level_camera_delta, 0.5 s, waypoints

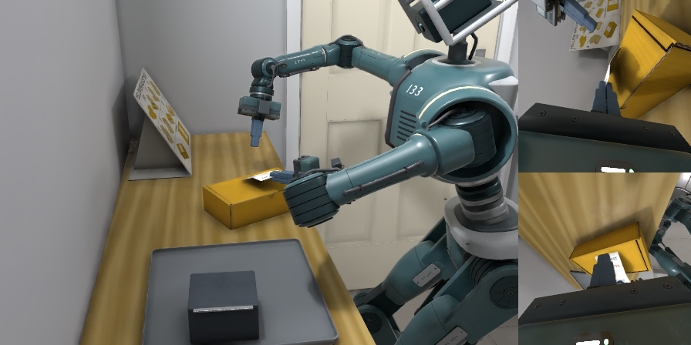R -19 479 1407, -15 90 -40, 93 26 24, 0. L 35 517 1252, -80 12 59, 9 99 -8, 0. Base. Camera 1425, -1 38 93, 100 1 0

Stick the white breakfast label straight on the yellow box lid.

R494551429527492520501 L501518500500500500499 B500500500
